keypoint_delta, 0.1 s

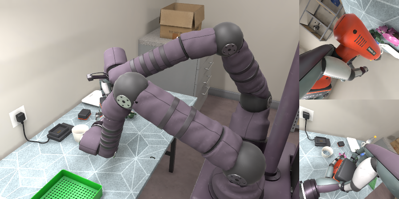R -166 543 921, 0 100 0, -39 0 92, 39, tips 15 5 140, 14 81 140, 7 37 65, -9 37 58, -23 35 52. L -201 608 993, -40 -18 90, -89 -16 -43, 0, tips 56 -28 137, 21 -52 141, 5 -29 121, -8 -28 116, -27 -48 122. Camera 1505, 1 50 87, 100 -2 0

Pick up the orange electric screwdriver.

R500498499495500514506499487t500538493i504460487m500500500r500500500l500500500 L496502499497502502526505511t500519499i500501499m500500500r500500500l500507497
